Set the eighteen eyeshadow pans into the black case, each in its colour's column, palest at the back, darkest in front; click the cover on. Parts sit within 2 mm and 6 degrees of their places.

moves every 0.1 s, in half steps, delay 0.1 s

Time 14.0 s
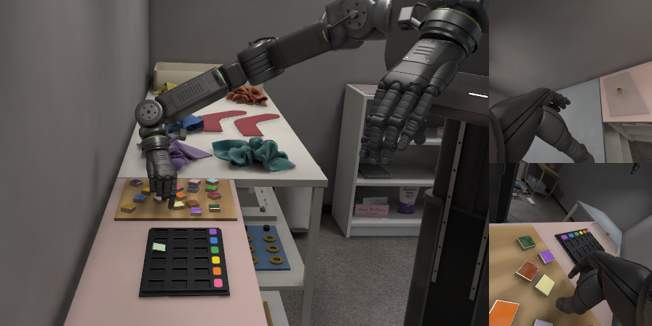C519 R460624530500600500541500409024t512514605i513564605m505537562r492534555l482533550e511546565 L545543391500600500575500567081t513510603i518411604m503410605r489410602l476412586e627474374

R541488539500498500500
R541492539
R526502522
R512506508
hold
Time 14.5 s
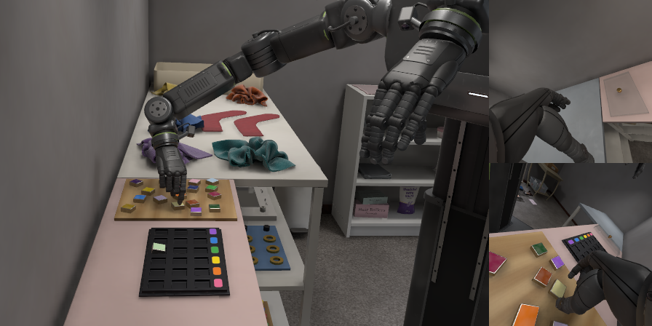C519 R465623535500600500542500409024t512514605i513564605m505537562r492534555l482533550e514542571 L545543391500600500575500567081t513510603i518411604m503410605r489410602l476412586e627474374

hold
hold
hold
R503510500t500504500i500497500
R503522500t500506500i500495500
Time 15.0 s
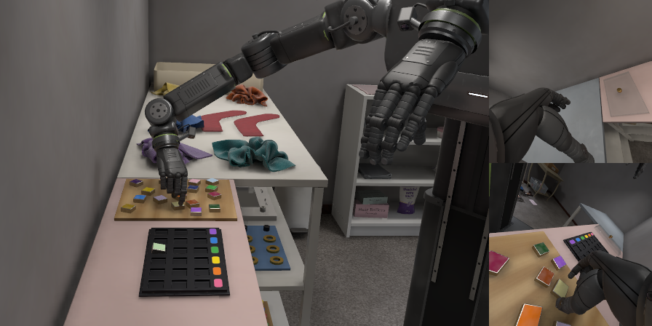C519 R465624536500600500542500409024t512514605i513564605m505537562r492534555l482533550e514543570 L545543391500600500575500567081t513510603i518411604m503410605r489410602l476412586e627474374

R503522497t500506500i500495500
Rt500506500i500495500
R503504500t500505500i500495500
Rt500505500i500495500
Rt500502499i500498499
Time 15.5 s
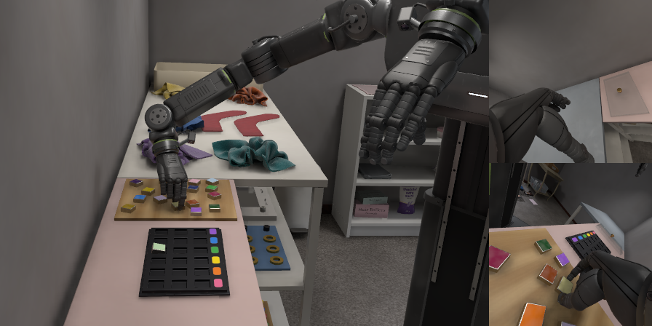C519 R465627535500600500542500409014t512522605i513558606m505537562r492534555l482533550e514545569 L545543391500600500575500567081t513510603i518411604m503410605r489410602l476412586e627474374

R503496500t501507498i501493498m500500499r500500499l500500499
R501484499t501509497i501490497m500500497r500500497l501500498
R502470496500502500500i501491498
R502468482500504500500t501509498m500500497l501500498
R503474462500508500500m500500497r500500498l501500498
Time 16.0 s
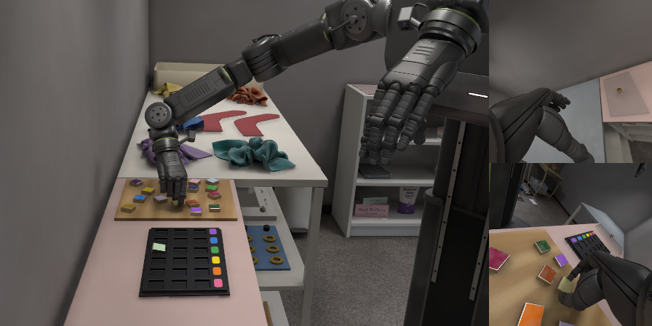C519 R465626535500600500542500409012t512523604i513557605m505537560r492534553l482533549e514544570 L545543391500600500575500567081t513510603i518411604m503410605r489410602l476412586e627474374

R501484429500512500500r500500498
R499490401500516500500m500500497r500500498l500500498e489508485
R499494377499516501500e484518474
R499494365499518501500m500500498r500500498l500500498e485530465
R498496358499518501500m500500498r500500498e484540455
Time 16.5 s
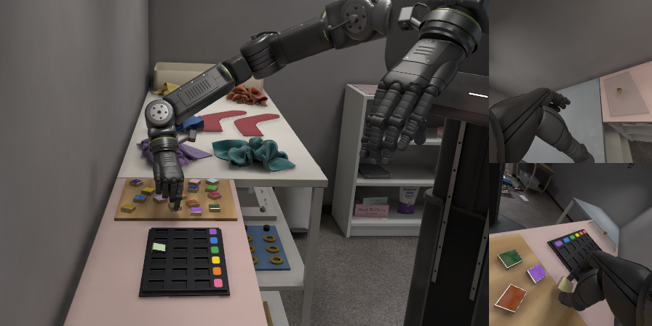C519 R465623521500600501534501406012t512523604i513557605m505537555r492533551l482533546e513543569 L545543391500600500575500567081t513510603i518411604m503410605r489410602l476412586e627474374

R498496356499520501500
R498496353499520501500
R498496353499518501500m500501499r500501499l500501499
R498496361499518501500
R497496375499516501500
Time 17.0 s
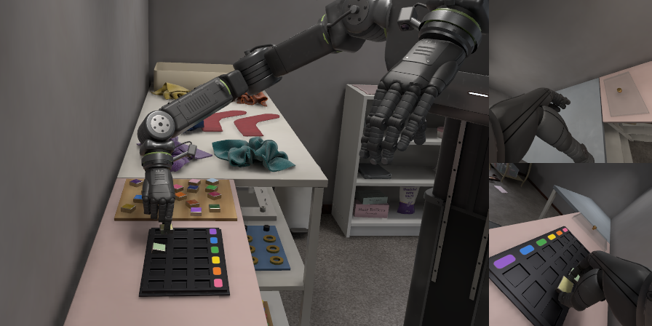C519 R464622489500600501520501402012t512523604i513557605m505538553r492534548l482534544e509554555 L545543391500600500575500567081t513510603i518411604m503410605r489410602l476412586e627474374

R501498400499516501500
R501500426499512501500r500501499l500501499
R502508458499508501500
R502518479
R502520493
